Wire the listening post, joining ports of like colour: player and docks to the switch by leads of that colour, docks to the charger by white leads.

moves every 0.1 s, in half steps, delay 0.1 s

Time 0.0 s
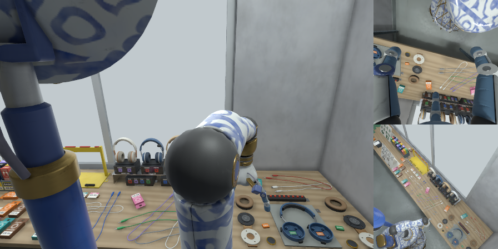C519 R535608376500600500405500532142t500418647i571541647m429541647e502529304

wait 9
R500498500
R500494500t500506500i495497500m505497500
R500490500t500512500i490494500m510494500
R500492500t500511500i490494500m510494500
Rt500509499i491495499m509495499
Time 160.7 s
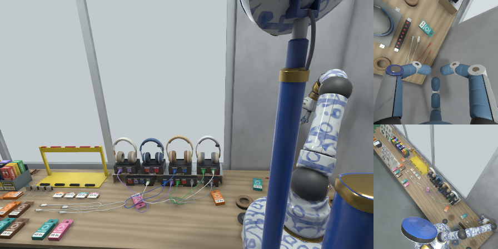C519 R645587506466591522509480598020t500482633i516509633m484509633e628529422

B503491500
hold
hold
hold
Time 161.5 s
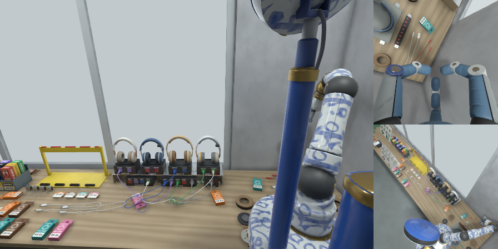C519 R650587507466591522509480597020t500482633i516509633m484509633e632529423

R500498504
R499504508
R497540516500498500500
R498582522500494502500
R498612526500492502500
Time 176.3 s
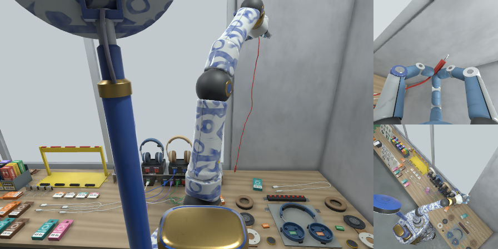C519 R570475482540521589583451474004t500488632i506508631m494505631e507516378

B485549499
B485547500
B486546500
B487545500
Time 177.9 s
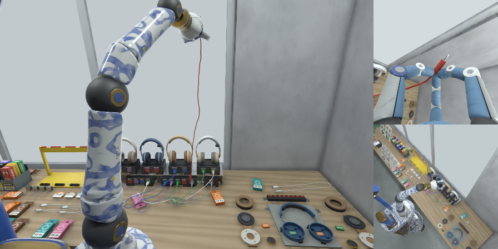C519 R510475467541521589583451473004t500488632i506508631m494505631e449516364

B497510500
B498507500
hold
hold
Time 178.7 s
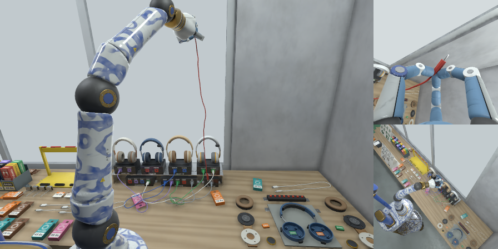C519 R505475466541521589583451473004t500488632i506508631m494505631e444516363

hold
hold
hold
hold
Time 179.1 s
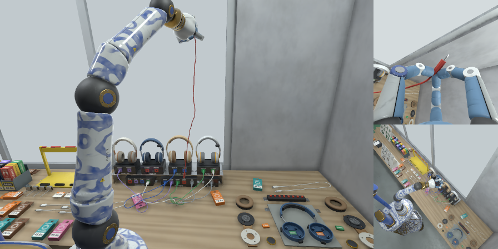C519 R505475466541521589583451473004t500488632i506508631m494505631e444516363

hold
hold
hold
hold
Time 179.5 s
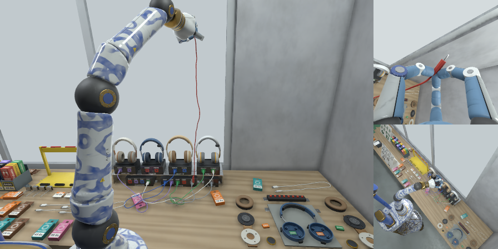C519 R505475466541521589583451473004t500488632i506508631m494505631e444516363

hold
hold
hold
hold
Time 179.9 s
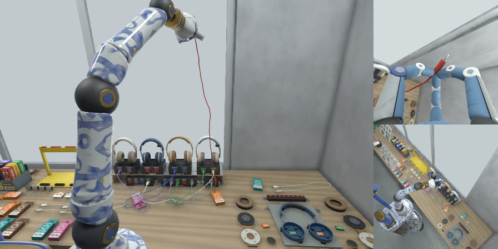C519 R505475466541521589583451473004t500488632i506508631m494505631e444516363

hold
hold
hold
hold
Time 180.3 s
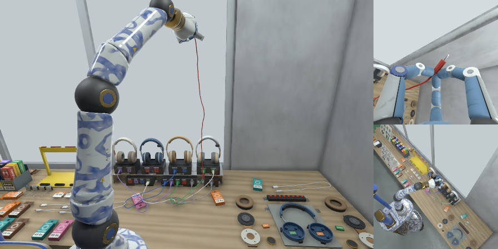C519 R505475466541521589583451473004t500488632i506508631m494505631e444516363

hold
hold
hold
hold
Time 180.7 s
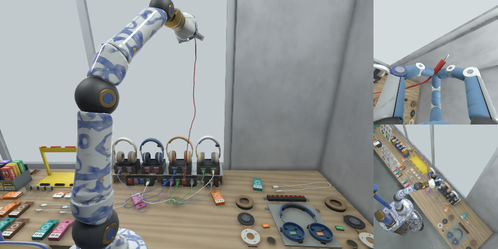C519 R505475466541521589583451473004t500488632i506508631m494505631e444516363

hold
hold
hold
hold
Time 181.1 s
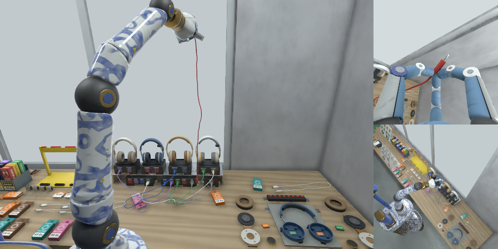C519 R505475466541521589583451473004t500488632i506508631m494505631e444516363

hold
hold
hold
hold
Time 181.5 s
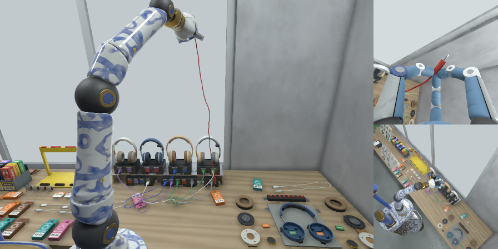C519 R505475466541521589583451473004t500488632i506508631m494505631e444516363

hold
hold
hold
hold
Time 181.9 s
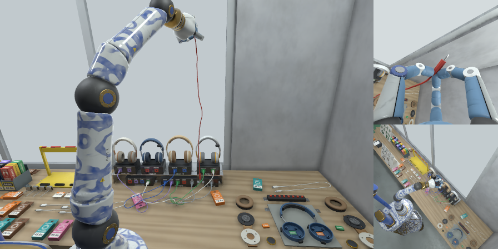C519 R505475466541521589583451473004t500488632i506508631m494505631e444516363

hold
hold
hold
hold
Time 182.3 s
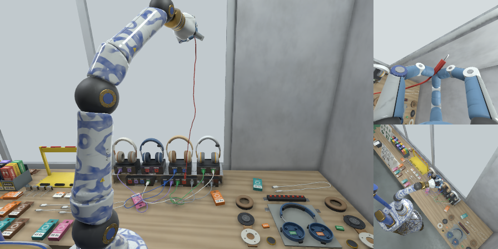C519 R505475466541521589583451473004t500488632i506508631m494505631e444516363

hold
hold
hold
hold
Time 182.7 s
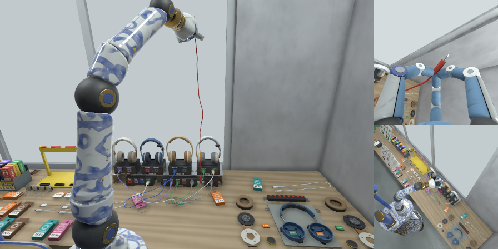C519 R505475466541521589583451473004t500488632i506508631m494505631e444516363

hold
hold
hold
hold
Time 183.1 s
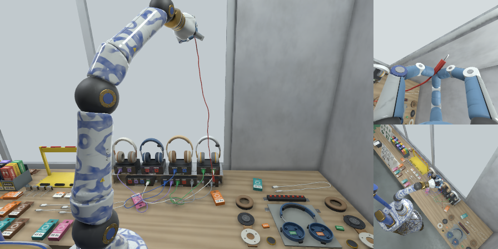C519 R505475466541521589583451473004t500488632i506508631m494505631e444516363

hold
hold
hold
hold
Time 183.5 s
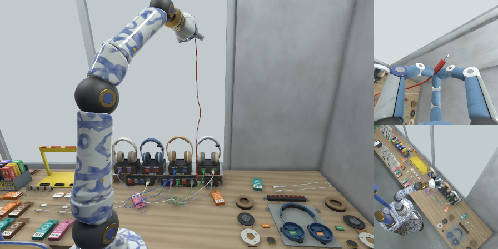C519 R505475466541521589583451473004t500488632i506508631m494505631e444516363

hold
hold
hold
hold
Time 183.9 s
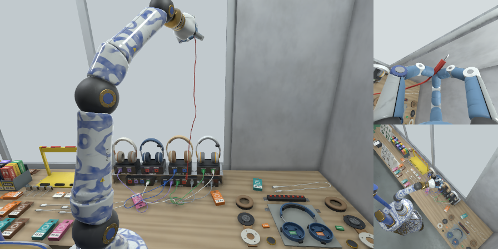C519 R505475466541521589583451473004t500488632i506508631m494505631e444516363

hold
hold
hold
hold
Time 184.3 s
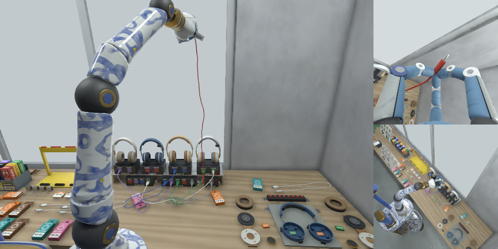C519 R505475466541521589583451473004t500488632i506508631m494505631e444516363

hold
hold
hold
hold
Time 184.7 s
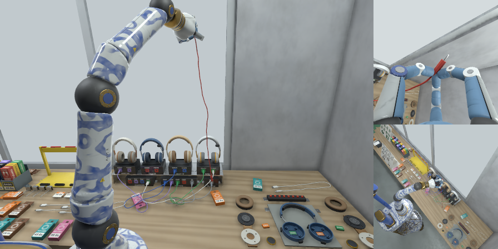C519 R505475466541521589583451473004t500488632i506508631m494505631e444516363

hold
hold
hold
hold
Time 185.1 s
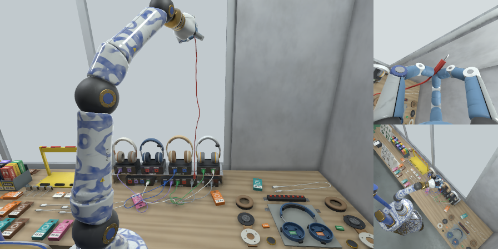C519 R505475466541521589583451473004t500488632i506508631m494505631e444516363

hold
R508510479500502500500
R518522456
R525530436500504500500
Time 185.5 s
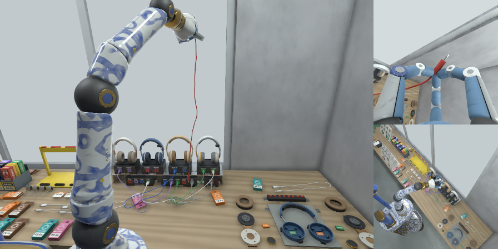C519 R506476465541521589583451473004t500488632i506508631m494505631e443516361

R526538432500508500500
R525544434500508502500
R523548436498508502500
R525554438498510502500
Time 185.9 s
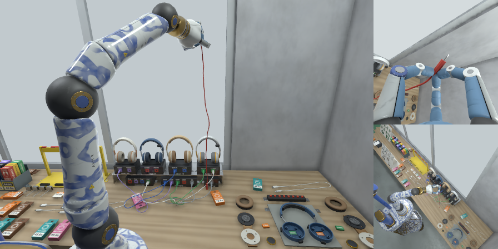C519 R511484452545520587582451469004t500488632i506508631m494505631e437514347

R523558444498510500500
R520564452500510500500
R517570458500508500500
R510576471498506500500
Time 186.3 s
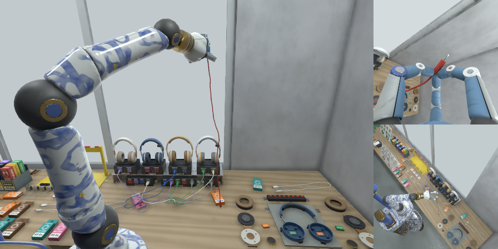C519 R516496440551520584579451464004t500488632i506508631m494505631e431515336

R502580482498506502500
R487582491494500504500
R468586499490492505500
R448588502485482509500
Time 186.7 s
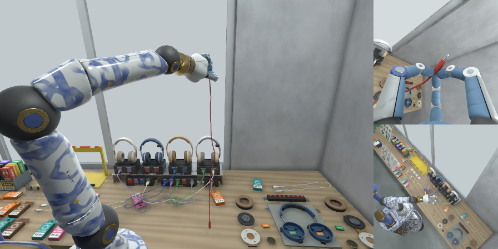C519 R516512436553521582579451462004t500488632i506508631m494505631e428516329

R436588503479476512500
R428590504473470514500
R426588504469466513500
R424586504465462513500
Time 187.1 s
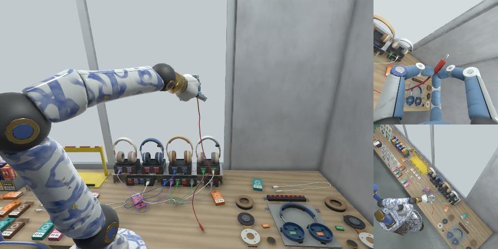C519 R501534437535538586587454485004t500488632i506508631m494505631e429518321

R424584504461460511500
R424582504461460509500
R426580504458458505500
R428576506458456504500
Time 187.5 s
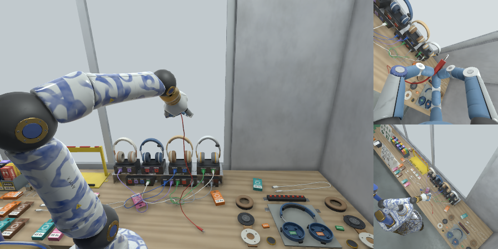C519 R487550437512559580590459517004t500488632i506508631m494505631e431518323

R430574506458456500500
R432572508457458496500
R432572506459458493500
R434570506461458491500
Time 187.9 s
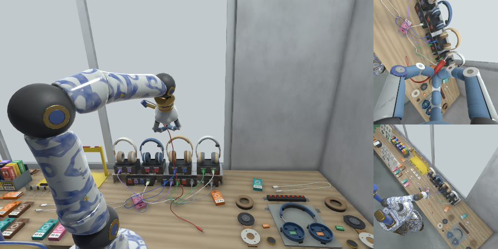C519 R471566437491580559578469554004t500488632i506508631m494505631e435515332

R434568506461458489500
R432570506461458485500
R432572506466460483500
R430574504481466490500
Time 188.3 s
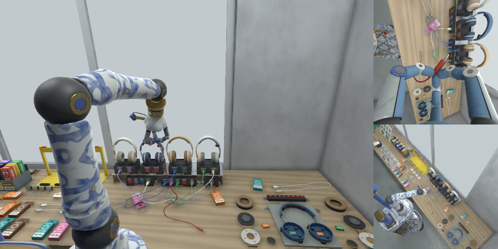C519 R458581438485594531556483581004t500488632i506508631m494505631e437514345

R428580500496474498500
R426586498506480505500
R424590498511484509500
R424590500513486513500
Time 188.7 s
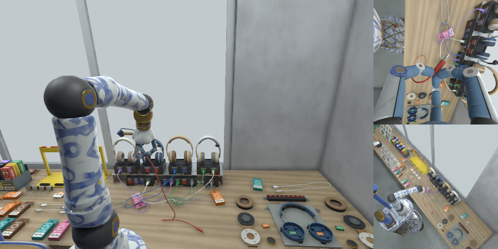C519 R443598438483596521537486592004t500488632i506508631m494505631e436514350

R424590500515486513500
R426592500515486513500
R426594502513488513500
R428594504511488513500
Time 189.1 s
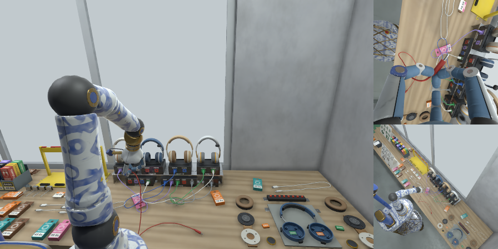C519 R426617438473592527529481594004t500488632i506508631m494505631e435515355

R430596504511488513500
R432596502511490511500
R434598504511492511500
R436598503509492511500e491544609
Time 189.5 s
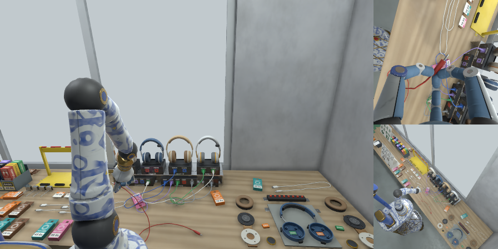C519 R411637439463587531522476595004t500488632i506508631m494505631e434518372

R438600505509492509500
R438600507509492507500
R441600509509494507500
R445602511506496505500
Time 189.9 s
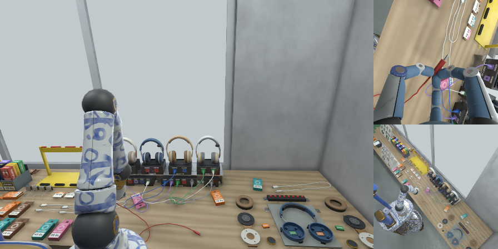C519 R397658440455583532518473595004t500488632i506508631m494505631e430529395

R449602510504498502500
R459592509
R467578509
R479560508
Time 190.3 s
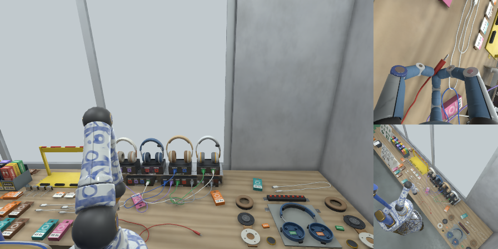C519 R386678441452581533516471594004t500488632i506508631m494505631e416547411

R489544507e482544524
R496524504
hold
hold
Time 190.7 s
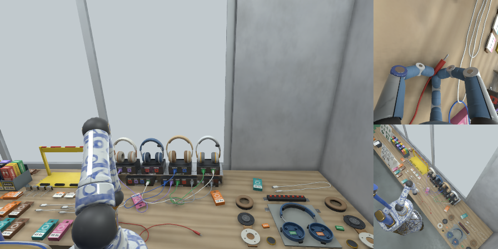C519 R382688443452581534517471594004t500488632i506508631m494505631e411557417

hold
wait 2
R500498502
hold
hold
